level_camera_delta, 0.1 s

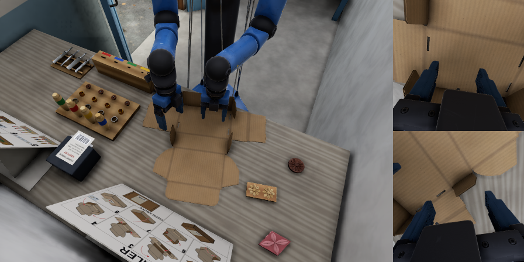R -97 662 449, 3 98 -18, -54 -13 -83, 88. L 57 708 488, -1 100 -8, -99 1 16, 66. Base. Camera 770, -1 86 51, 100 1 0

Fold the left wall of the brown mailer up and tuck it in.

R496513480511470500500 L498526501509500499500 B500500500
